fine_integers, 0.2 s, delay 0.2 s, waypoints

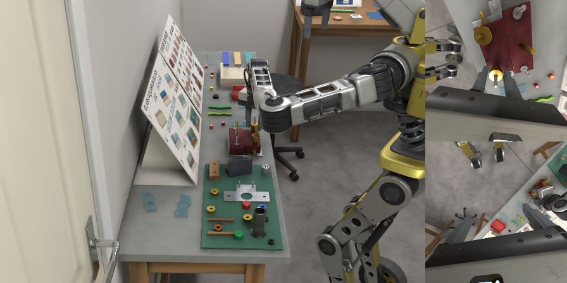R 339 36 363, 0 0 -100, 0 100 0, 110. L 418 253 66, 0 0 -100, 99 15 0, 33. Camera -366 1484 889, 53 -67 -52, -78 -62 1
33907,3617,36287,4,31410,27,11000,41783,25309,6600,-20488,-23807,-22,3341

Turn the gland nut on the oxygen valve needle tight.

33894,3666,36285,-1,31407,28,11000,41718,25368,6530,-8479,-30229,-14,3341
